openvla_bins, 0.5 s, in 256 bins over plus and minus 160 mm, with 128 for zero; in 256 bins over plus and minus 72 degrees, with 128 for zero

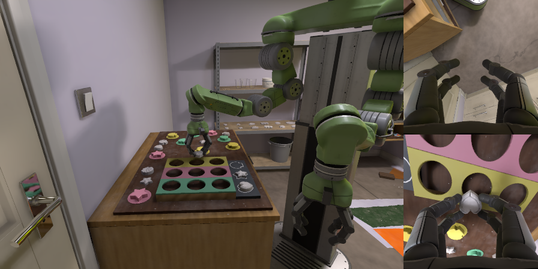R -16 79 919, 2 94 33, -96 10 -25, 29, tips 19 -23 146, 18 22 146, -18 21 145, -18 -22 146. L 276 225 482, 3 94 33, 87 14 -47, 41, tips 19 29 146, 18 -29 147, -18 -30 147, -18 29 147. Base. Camera 456, -3 -95 -33

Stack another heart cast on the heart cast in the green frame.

185 149 62 126 75 110 29 128 128 128 128 128 128 128 128 128 128 128 128 128 128 128 128 128 128 83 128 128 128 128 128 128 128 128 128 128 128 128 128 128 128
